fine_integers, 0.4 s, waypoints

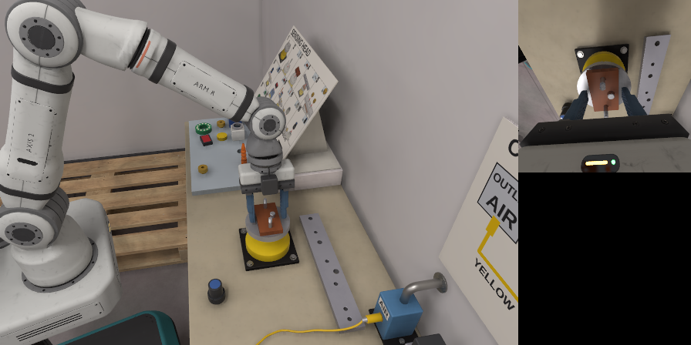R 516 -173 94, -5 -17 -98, 97 -26 0, 59. Camera 267 -688 673, 32 71 -63, 91 -42 -2
51600,-17259,9419,24043,18429,-2103,5948

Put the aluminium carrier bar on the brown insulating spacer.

52672,-18042,14086,23965,18494,-2081,6648
